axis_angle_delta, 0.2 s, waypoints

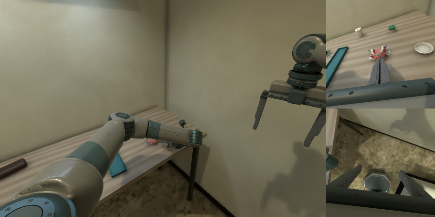R 680 31 330, 0 0 -100, 0 -100 0, 128. L 655 528 50, 6 84 -54, 97 -17 -16, 2. Camera 126 62 625, 68 58 -45, 65 -76 0

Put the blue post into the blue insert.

right position: 0.0 0.0 0.0; rotation: 0.72 -0.70 -0.01 0.1
left position: -0.1 0.0 -0.1; rotation: 0.25 0.96 -0.13 0.4; gripper: 0.4
